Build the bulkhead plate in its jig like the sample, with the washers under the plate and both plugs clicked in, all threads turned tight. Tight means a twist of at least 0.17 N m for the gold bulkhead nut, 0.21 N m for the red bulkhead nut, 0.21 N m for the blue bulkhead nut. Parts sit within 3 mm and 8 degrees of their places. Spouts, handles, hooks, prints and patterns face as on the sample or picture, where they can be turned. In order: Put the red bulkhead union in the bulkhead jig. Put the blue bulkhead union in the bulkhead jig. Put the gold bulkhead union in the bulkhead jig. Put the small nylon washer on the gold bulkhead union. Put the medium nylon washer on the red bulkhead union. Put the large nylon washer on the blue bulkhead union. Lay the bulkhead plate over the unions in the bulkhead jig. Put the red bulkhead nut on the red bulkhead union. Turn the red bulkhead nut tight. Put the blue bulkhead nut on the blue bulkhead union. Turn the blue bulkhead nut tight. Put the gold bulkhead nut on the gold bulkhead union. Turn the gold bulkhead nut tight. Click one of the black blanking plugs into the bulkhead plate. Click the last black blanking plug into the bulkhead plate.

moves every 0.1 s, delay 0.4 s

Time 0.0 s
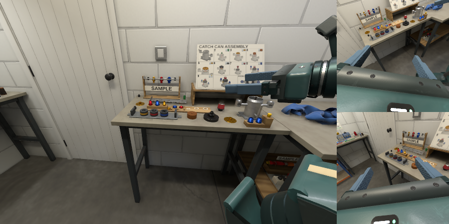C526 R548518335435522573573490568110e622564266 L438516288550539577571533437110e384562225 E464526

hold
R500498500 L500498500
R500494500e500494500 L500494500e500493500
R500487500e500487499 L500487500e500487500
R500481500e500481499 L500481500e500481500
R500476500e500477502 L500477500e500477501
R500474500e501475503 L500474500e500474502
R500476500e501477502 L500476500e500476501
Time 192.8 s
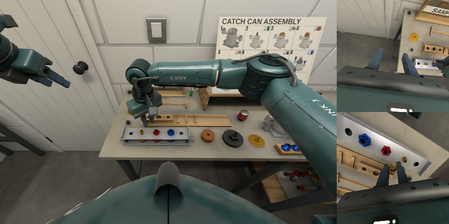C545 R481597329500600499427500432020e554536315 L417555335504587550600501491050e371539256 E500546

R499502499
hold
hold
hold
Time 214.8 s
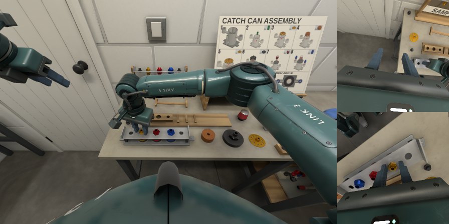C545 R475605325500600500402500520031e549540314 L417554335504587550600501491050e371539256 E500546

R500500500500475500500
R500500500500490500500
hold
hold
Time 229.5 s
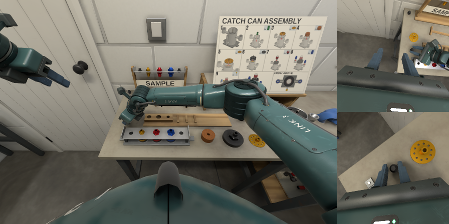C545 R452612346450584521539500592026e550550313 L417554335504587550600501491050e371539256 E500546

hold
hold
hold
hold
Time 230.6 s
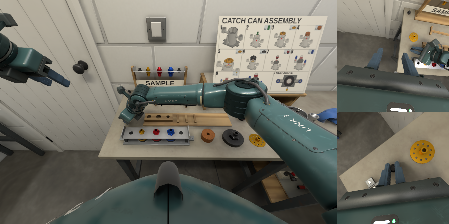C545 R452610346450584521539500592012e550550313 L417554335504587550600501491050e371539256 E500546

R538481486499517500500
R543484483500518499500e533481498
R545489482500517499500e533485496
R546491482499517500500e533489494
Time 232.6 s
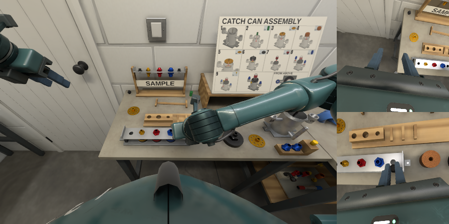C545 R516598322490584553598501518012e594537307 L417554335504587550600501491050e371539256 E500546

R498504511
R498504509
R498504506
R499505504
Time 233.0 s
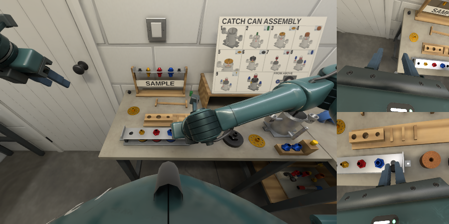C545 R516599323490584553598500518012e594537308 L417554335504587550600501491050e371539256 E500546

R500505502
R500505501
R500505500
R500506500
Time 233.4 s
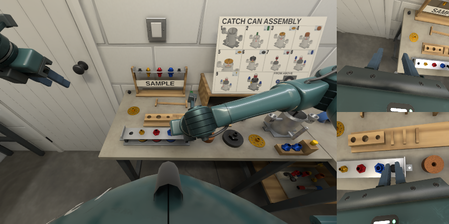C545 R515601327490584553598500518012e594538308 L417554335504587550600501491050e371539256 E500546

R500507500
R500507500
R500510499499500500500
R500514499
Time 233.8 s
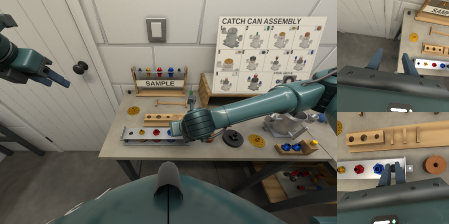C545 R515603327490584553598500518012e593539308 L417554335504587550600501491050e371539256 E500546

R500518499497500499500
R500521499
R500522499e498507501
R500523499495499500500
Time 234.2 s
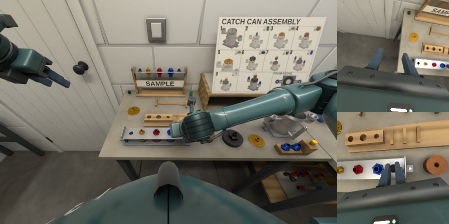C545 R515604327490583554598500518012e593541308 L417554336504587550600501491050e371539256 E500546

R500525499
R500526499
hold
hold
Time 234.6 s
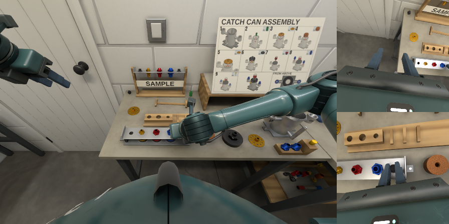C545 R515605328490583555598500517012e593541309 L417554336504587550600501491050e371539257 E500546

R500502503500500500500 L500502503
hold
hold
hold
R499502503500500500500
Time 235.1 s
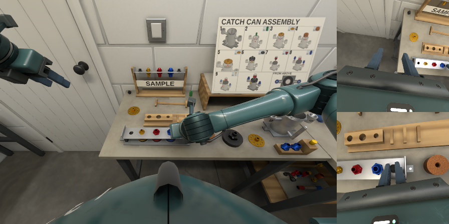C545 R515605328490583555598500518012e593541309 L417554336504587550600501491050e371539257 E500546

R500501502
R500500501
hold
R500500501499500500500
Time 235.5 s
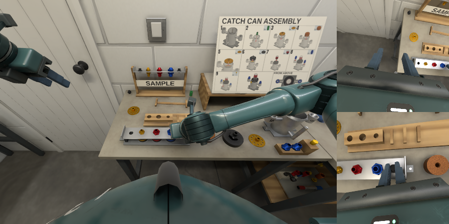C545 R515605327490583555598500518012e593541308 L417554335504587550600501491050e371539256 E500546

hold
R500499501
hold
hold
hold
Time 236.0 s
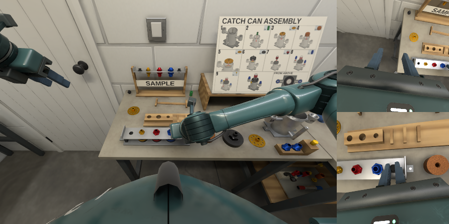C545 R515605327490584554598500518012e593541308 L417554335504587550600501491050e371539256 E500546

R500500500500500500510
R500500500500500500509
hold
hold
R500499500 L500501501500500500483
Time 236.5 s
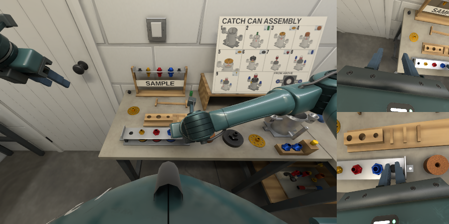C545 R515605327490584554598500518014e593541308 L417554335504587550600501491050e371539256 E500546

R500493500 L501502504501502500500
R501485500 L503504509503505500500
R504472500 L508509521505507499500
R508462501e510474494 L513516534506508499500
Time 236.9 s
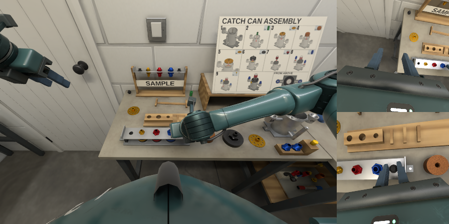C545 R515605327490584554598500518021e593541308 L417554335504587550600501491050e371539256 E500546

R516458503499501500500 L516520542505508499500
R523458504499501500529 L517522544505507499500
R530461504499501500500 L517524545504506499500
R534463505499501500500 L517523545504505499500
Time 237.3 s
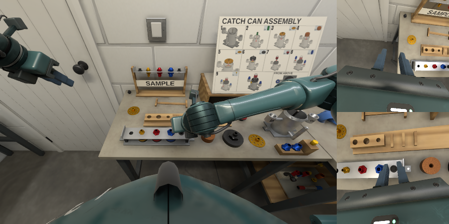C545 R516595327490584554598500518021e595537307 L419557342509584554599501483033e371540257 E500546

R538466506499502500500 L517525544504505499500
R540469506 L516525544504505499500
R542473506499501499500 L515526543504505499500
R544475507499501499500 L516527543504505499500
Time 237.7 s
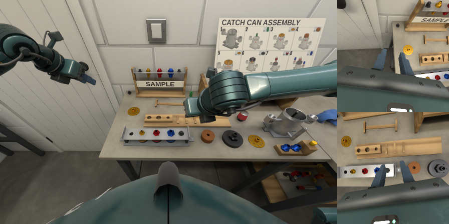C545 R527579329491584553599501516041e606528300 L426568361516580557596500473033e376547269 E500546

R545477507499502500500 L516528542504505498500
R546480507499502500500 L515529541504505498500
R544483507 L514530540504506498500
R540487507499501500500 L514532538504506498500
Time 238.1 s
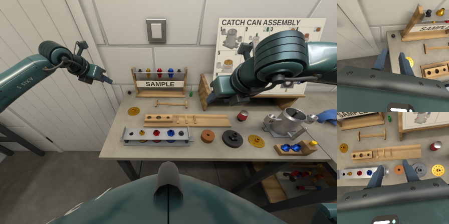C545 R545566332492585552599500515050e620524285 L433579380521577560594501466033e385553281 E500546

R531494505498502500500 L513534533505506498500
R521498503 L511534526505506498500
R509500501500501499500 L506528516504505499500
L502520508
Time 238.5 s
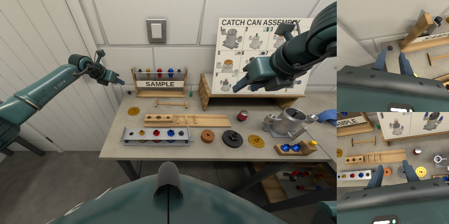C545 R564557335493586551599501513050e630527270 L439592398529573562591500458033e397559292 E500546

R500501500 L500510503
L500503501500500499500
L500500500
hold
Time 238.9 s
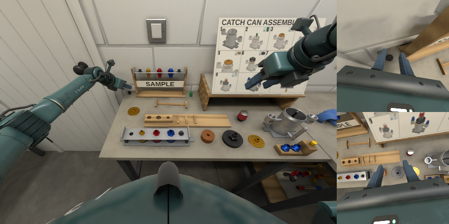C545 R572556336494586550599501511050e633529265 L443605407535569563587501450033e409565298 E500546

L500501500500500500493
L500505501
L500509502500499500500
L500510502
